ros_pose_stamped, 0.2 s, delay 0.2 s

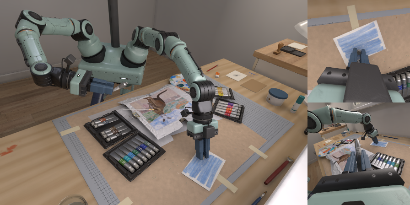R 445 120 177, -9 98 -16, 100 9 0, 18. L 564 472 28, 38 18 -91, 43 -90 0, 13. Camera 1028 285 561, -81 -1 -59, -8 99 10
right_pose: {position: {x: 0.4454, y: 0.1204, z: 0.1771}, orientation: {x: -0.515, y: -0.560, z: -0.437, w: 0.480}}
right_gripper: {position: 0.0180}
left_pose: {position: {x: 0.5635, y: 0.4718, z: 0.0281}, orientation: {x: -0.953, y: -0.213, z: -0.209, w: 0.045}}
left_gripper: {position: 0.0128}

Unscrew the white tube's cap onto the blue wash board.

right_pose: {position: {x: 0.4454, y: 0.1205, z: 0.1771}, orientation: {x: -0.515, y: -0.560, z: -0.437, w: 0.480}}
right_gripper: {position: 0.0148}
left_pose: {position: {x: 0.5636, y: 0.4720, z: 0.0203}, orientation: {x: -0.953, y: -0.214, z: -0.209, w: 0.045}}
left_gripper: {position: 0.0111}
